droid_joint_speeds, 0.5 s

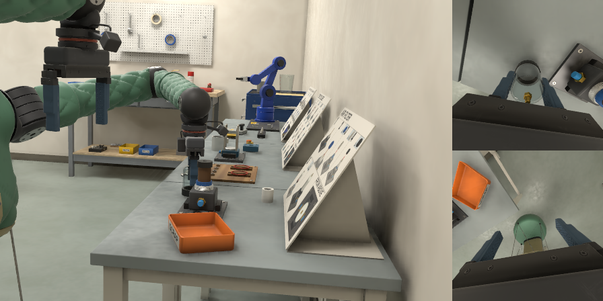R joints 120 49 -90 126 -61 97 -95, 541 -144 1060, 0 0 -100, -10 -100 0, 110. L joints 127 74 -123 133 98 -86 83, 545 369 851, 0 0 -100, 47 -88 0, 54. Torso joints 455. Camera 1039 -846 1166, -31 94 -17, 95 32 5

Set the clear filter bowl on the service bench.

[0.00, 0.00, 0.00, 0.00, 0.00, 0.00, 0.00, 0.00, -0.02, 0.00, 0.00, 0.00, -0.01, 0.01, 0.00, 0.34, 0.000]
